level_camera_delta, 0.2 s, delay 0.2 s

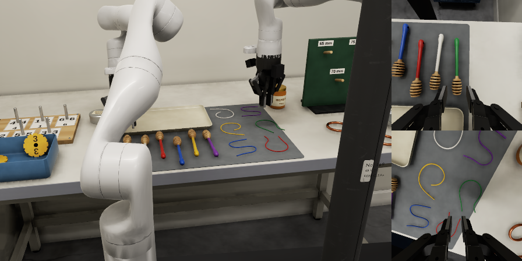R 217 431 1154, 0 100 -1, 84 0 53, 18. L -222 472 1084, 6 94 -34, -98 0 -19, 36. Camera 1348, -1 42 91, 100 1 0

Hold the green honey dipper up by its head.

R499536520501486501500 L500500500
